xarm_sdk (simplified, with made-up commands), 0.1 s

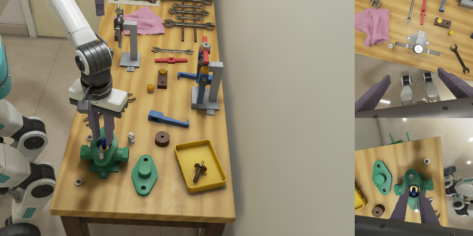R 348 -448 103, 0 0 -100, -77 64 0, 26. L 441 -4 237, 0 0 -100, 0 -100 0, 128. Base. Camera 249 -1085 863, 30 62 -73, 93 -36 7
right.set_servo_cartesian([348.2, -447.8, 103.2, 180.0, 0.0, -129.7])
right.set_gripper_position(171)
left.set_servo_cartesian([440.9, -4.1, 237.2, 179.9, 0.0, 0.1])
left.set_gripper_position(850)
base.move(0.0, 0.0, 0.0)

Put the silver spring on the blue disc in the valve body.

right.set_servo_cartesian([356.0, -444.5, 125.2, 180.0, 0.0, -129.7])
left.set_servo_cartesian([440.8, -4.0, 237.3, 179.9, 0.0, 0.1])
